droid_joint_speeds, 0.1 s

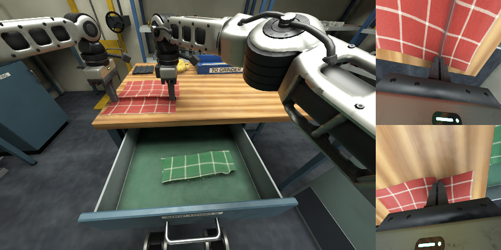R joints 106 -11 -108 35 -64 91 -46, 551 35 868, -1 0 -100, -100 2 1, 2. L joints 107 35 -104 66 104 -93 -59, 553 253 868, 0 0 -100, -100 -2 0, 2. Torso joints 237. Base. Head -3 43. Camera 123 -4 1115, 73 -4 -68, -5 -100 0

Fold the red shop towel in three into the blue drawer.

[0.18, 0.03, 0.08, 0.05, 0.04, 0.15, -0.01, 1.00, 0.15, 0.03, 0.08, 0.06, 0.04, -0.20, 0.05, 1.00, 0.001, 0.000, 0.000, 0.00, 0.00, 0.00]
